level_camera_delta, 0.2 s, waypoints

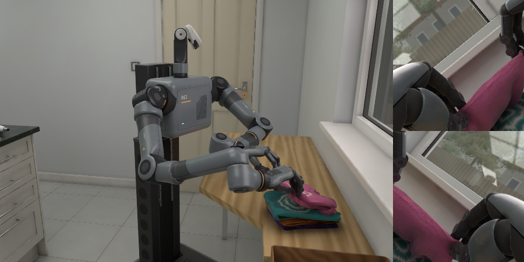R 306 461 985, 59 77 26, 69 -64 32, 0, tips 17 45 120, 25 60 125, 6 59 125, -13 51 121. L 278 460 1140, 61 78 -17, -74 63 23, 1, tips 18 -43 121, 25 -61 125, 6 -60 126, -13 -51 121. Base. Camera 614, 0 26 97, 100 0 0

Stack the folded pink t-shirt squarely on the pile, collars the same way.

R493511499501500499500t504528484i498474488m500486493r500500500 L493511499500500499499t505469482i498526488m500515493r500500500 B500500500
